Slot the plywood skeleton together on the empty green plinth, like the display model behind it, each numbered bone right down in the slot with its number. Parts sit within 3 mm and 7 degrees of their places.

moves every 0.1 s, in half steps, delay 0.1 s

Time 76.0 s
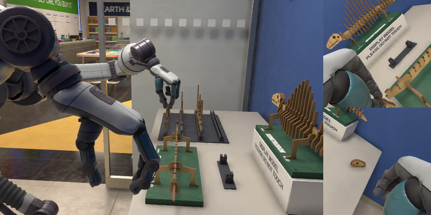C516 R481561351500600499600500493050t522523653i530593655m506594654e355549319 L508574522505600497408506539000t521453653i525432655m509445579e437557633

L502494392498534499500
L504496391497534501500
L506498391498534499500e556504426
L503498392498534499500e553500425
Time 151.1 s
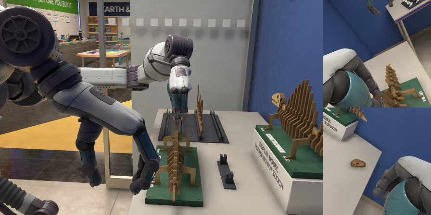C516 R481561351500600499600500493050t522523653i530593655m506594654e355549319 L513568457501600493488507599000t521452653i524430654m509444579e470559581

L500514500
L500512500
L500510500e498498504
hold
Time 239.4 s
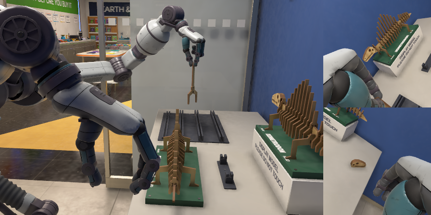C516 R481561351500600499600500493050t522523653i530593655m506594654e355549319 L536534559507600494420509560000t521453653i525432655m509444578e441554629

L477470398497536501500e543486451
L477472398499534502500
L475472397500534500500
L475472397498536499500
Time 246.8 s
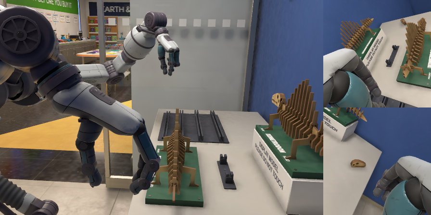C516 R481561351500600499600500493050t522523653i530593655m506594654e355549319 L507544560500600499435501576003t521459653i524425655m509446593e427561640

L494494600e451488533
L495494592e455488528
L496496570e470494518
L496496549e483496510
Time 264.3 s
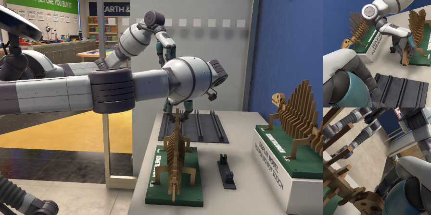C516 R519590519498592540401494509019t521537653i530576655m505577655e467539425 L505542588500600499435501576003t521459653i524425655m509446593e413559649

Rt500494500
hold
hold
hold
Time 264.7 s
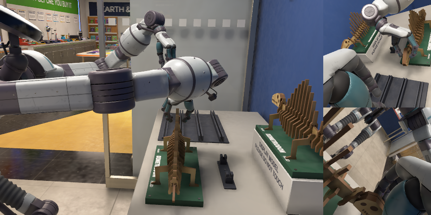C516 R519589519498592540401494509039t521528653i530587655m505588655e467539425 L505542588500600499435501576003t521459653i524425655m509446593e413559649

hold
R500486500
R500466500
R496450500e496468500
R490442498
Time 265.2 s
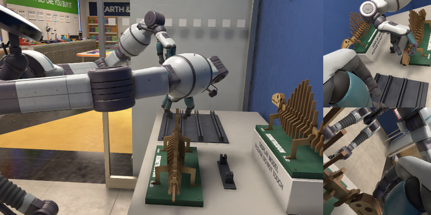C516 R519585519498592540401494509040t521527653i530588655m505588655e467538426 L505542588500600499435501576003t521459653i524425655m509446593e413559649

R472432494
R451426487e487458455
R434422482e482452442
R426422481e479458438
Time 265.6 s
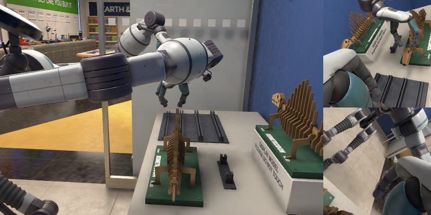C516 R513572518498592540401494509040t521527653i530588655m505588655e465530420 L505542588500600499435501576003t521459653i524425655m509446593e413558649

R423428482e477460442
R427434483e480470450
R442444488e488494462
R458464491e497512477
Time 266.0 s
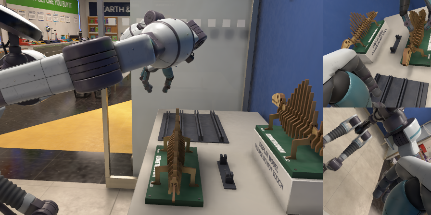C516 R497556514499592540401495509040t521527653i530588655m505588655e460520408 L505542588500600499435501576003t521459653i524425655m509446593e413558649

R478482495
R492492499
hold
hold
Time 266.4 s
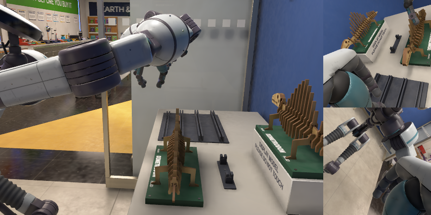C516 R491551513498592540401494509040t521527653i530588655m505589655e460521404 L505542588500600499435501576003t521459653i524425655m509446593e413558649

hold
hold
hold
hold
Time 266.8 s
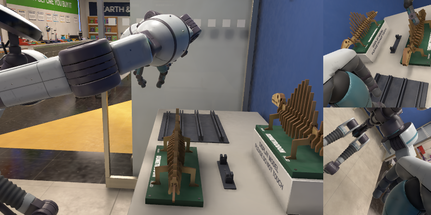C516 R491551513498592540401494509040t521527653i530588655m505589655e460522404 L505542588500600499435501576003t521459653i524425655m509446593e413558649

hold
hold
hold
hold
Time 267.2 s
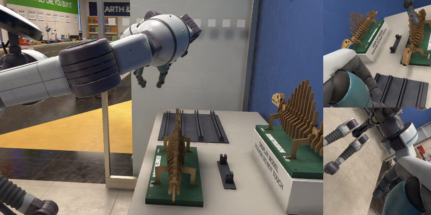C516 R491551513498592540401494509040t521527653i530588655m505589655e460522404 L505542588500600499435501576003t521459653i524425655m509446593e413558649

done
